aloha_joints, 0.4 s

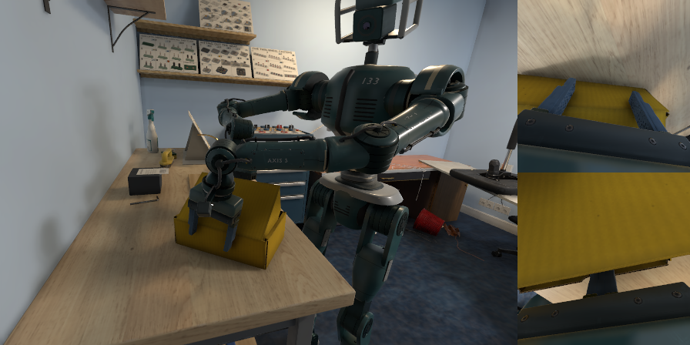R joints 72 37 -87 104 68 -78 38, 462 -110 966, 16 9 -98, 51 -86 0, 0. L joints 71 0 -75 43 74 -76 70, 589 -13 941, 3 -20 -98, 50 -84 19, 86. Torso joints 499. Base. Camera 839 460 1267, -61 -74 -29, -78 62 5
[1.231, 0.005, -1.305, 0.746, 1.287, -1.335, 1.220, 0.78, 1.264, 0.639, -1.520, 1.820, 1.184, -1.361, 0.666, 0.00, 0.499, 0.000, 0.000, 0.000]

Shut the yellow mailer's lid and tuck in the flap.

[1.231, -0.001, -1.304, 0.741, 1.292, -1.336, 1.214, 0.78, 1.238, 0.630, -1.536, 1.799, 1.154, -1.338, 0.666, 0.00, 0.498, 0.000, 0.000, 0.000]
